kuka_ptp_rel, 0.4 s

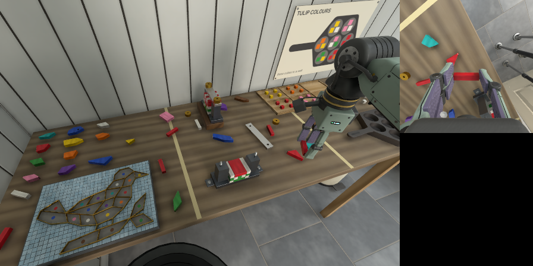R joints 114 106 -77 102 -72 98 -68, 462 -416 102, 0 -1 -100, -86 52 -1, 49. Torso joints 614. Base. Camera 233 -25 486, 67 -21 -71, -30 -95 0

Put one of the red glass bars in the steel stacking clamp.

PTP_REL {A1 -1.27, A2 0.92, A3 6.55, A4 10.97, A5 5.16, A6 1.45, A7 -2.31}
GRIP(43.2)
